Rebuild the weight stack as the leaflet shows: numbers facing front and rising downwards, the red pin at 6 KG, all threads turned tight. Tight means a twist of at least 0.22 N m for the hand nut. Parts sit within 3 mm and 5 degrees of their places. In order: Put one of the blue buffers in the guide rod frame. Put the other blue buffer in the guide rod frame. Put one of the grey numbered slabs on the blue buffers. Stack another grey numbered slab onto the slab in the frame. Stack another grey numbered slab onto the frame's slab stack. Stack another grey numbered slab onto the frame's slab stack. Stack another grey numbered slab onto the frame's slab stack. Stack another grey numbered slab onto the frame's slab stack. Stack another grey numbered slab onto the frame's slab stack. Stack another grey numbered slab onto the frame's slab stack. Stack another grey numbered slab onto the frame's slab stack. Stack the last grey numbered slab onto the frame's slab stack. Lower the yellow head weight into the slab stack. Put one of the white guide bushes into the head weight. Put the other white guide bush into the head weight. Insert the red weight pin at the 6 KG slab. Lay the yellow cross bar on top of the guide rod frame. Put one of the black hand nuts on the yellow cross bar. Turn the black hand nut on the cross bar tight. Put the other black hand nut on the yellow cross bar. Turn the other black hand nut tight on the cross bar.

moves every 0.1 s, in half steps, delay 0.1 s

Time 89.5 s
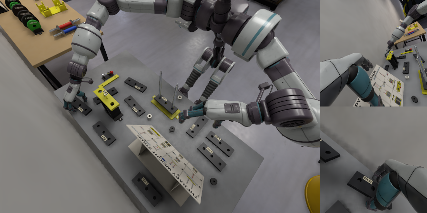C560 R372714374499600499441498419070t521513653i530603655m506603654e427609491 L540622306469595503595531490119t521514652i530370654m506370654e675641306

hold
hold
hold
Rt501504500i500497500m500497500
Rt501508500i500493500m500493500
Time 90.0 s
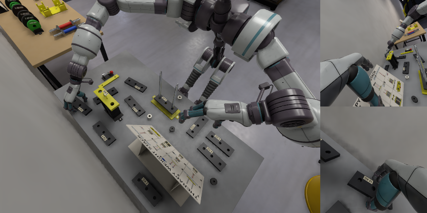C560 R372714373499600499441499419071t521512653i530603655m506603654e427610491 L541622306469595503595531490119t521514652i530370654m506370654e675641306

Rt501511500i500490500m500490500
Rt501512500i500489500m500489500
Rt501511500i500489500m500489500
Rt500511500i500501500m500501500
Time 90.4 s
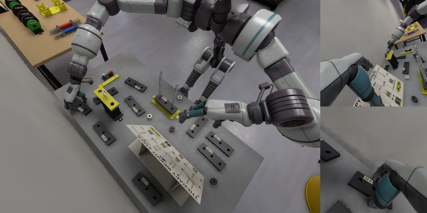C560 R372714373499600499441499419053t521520653i530593655m506593655e427610491 L541622306469595503595531490119t521514652i530370654m506370654e675641306

Rt501506499i500496499m500499499
Rt502521496i500488497m500495498
Rt503532492i500477494m501488496
Rt503535491i500476494m501487496
R498504501t503536491i500474494m500486497
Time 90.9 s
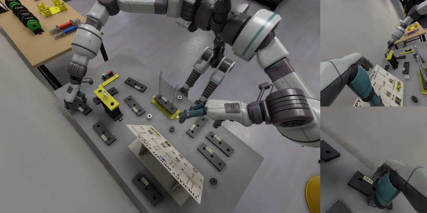C560 R372714374499600499441499419051t521522653i530592654m506593654e427610491 L541622306469595503595531490119t521514652i530370654m506370654e675641306

R498500501m500486497
R498498501i499475494
hold
R500496500
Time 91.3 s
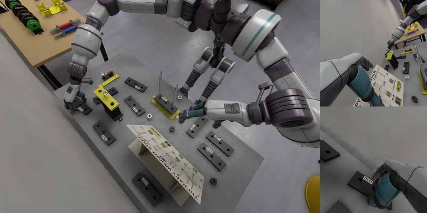C560 R372714373499600499441499419050t521521653i530591655m506592655e427610491 L540622306469595503595531490119t521514652i530370654m506370654e675641306

R498492501
R498480501
R500462500
R502450499
R502442499e501474510
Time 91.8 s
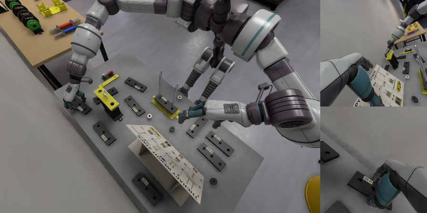C560 R372712374499600499441499419050t521521653i530591655m506591655e427609492 L540622306470595504595531490119t521514652i530370654m506370654e675641306

R504456499
hold
hold
hold
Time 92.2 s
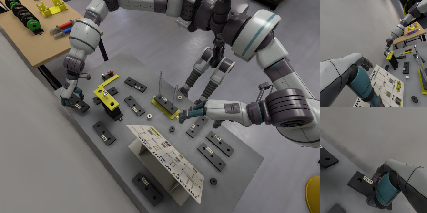C560 R372704374499600499441498419050t521521653i530591655m506591655e428605494 L540622306469595503595531490119t521514652i530370654m506370654e675641306

hold
hold
R502490501
R502488501
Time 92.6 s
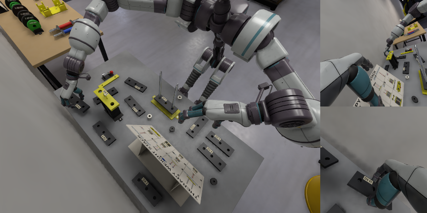C560 R372705374499600499441498419050t521521653i530591655m506591655e428605494 L540622306469595503595531490119t521514652i530370654m506370654e675641306

hold
hold
hold
R504468499500492500500
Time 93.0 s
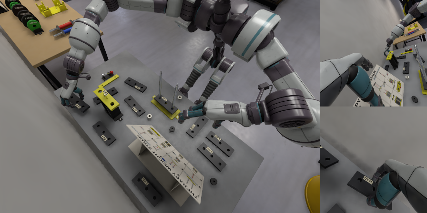C560 R372704374499600499441498419050t521521653i530591655m506591655e428605494 L540622306469595503595531490119t521514652i530370654m506370654e675641306

R507440494500484500500
R512408484500474500500
R524394475502466499500e504472505
R537388461500458500500e500476492
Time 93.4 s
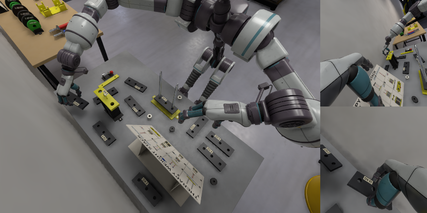C560 R374692372499600499453498412050t521521653i529591655m506591655e428603496 L540622306469595504595531490119t521514652i530370654m506370654e675641306

R546390450500454500500e498480480 Le500500500
R557400444502450499500e497490468
R564396438500448500500e499484459 Le502494501
R576414443501446498500e499488452
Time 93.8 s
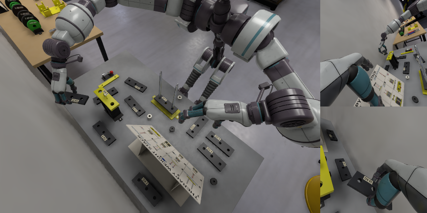C560 R384670361499600498486498401050t521521653i529591655m506591655e428599493 L540622306470595503595531490119t521514652i530370654m506370654e675641306

R581412442499446498500e499484446
R589424446502444499500e500492440
R593430447502444499500e501494435
R596428450502442499500e504486434 Le500500500
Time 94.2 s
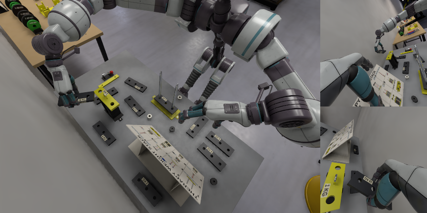C560 R401654349499600499527499404050t521521653i529591655m506591655e428597483 L540622306470595503595531490119t521514652i530370654m506370654e675641306

R603434459502440499500e506486432
R608432463502440499500e508480433 Le503494503
R613446472504440499500e511488435
R614440478502438499500e513480436
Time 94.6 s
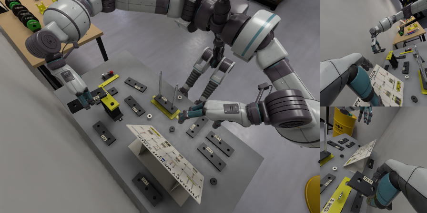C560 R423642341499600499565500424050t521521653i529591655m506591655e429594469 L540622306470595503595531490119t521514652i530370654m506370654e675641306

R617452488504436499500e514486440
R619448494502436499500e516480439
R619458504502436499500e515484444
R620458514502434499500t502538490e516480448
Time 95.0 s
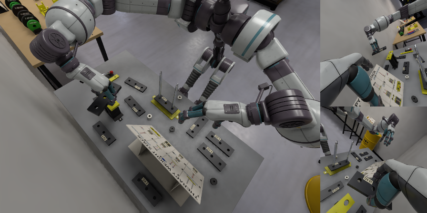C560 R447632339499600498593500463050t521521653i529591655m506591655e432591457 L540622306470595504595531490119t521514652i530370654m506370654e675641306

R621464522504434499500e517486450
R621466530504434499500e516488454
R617474538502434501500e515492458
R612482545502432501500e516492460
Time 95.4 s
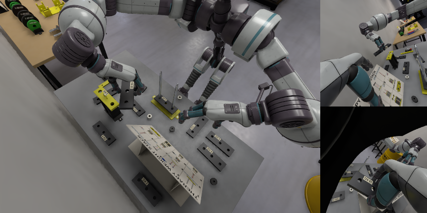C560 R473626344500600498599500511050t521521653i529591655m506591655e435588447 L540622306470595504595531490119t521514652i530370654m506370654e675641306

R604490552502432499500e514494463
R588500548504434499500e514500463
R568512541504440501500e511504466
R541518528502454501500e511508472
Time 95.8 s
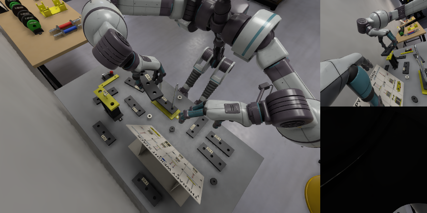C560 R493625354500600498582501557050t521521653i529591655m506591655e438587440 L541622306469595503595531490119t521514652i530370654m506370654e675641306

R519516515502470499500e507510479
R506508507502484499500e504508486
Re502504493
hold
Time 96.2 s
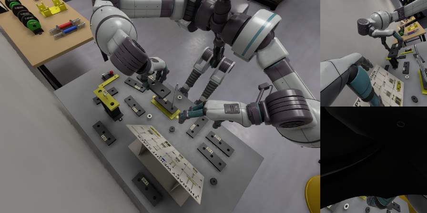C560 R497629357501600498570501572050t520521653i529591655m506591655e439590436 L540622306469595504595531490119t521514652i530370654m506370654e675641306

hold
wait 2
R500496500
R499496502
hold
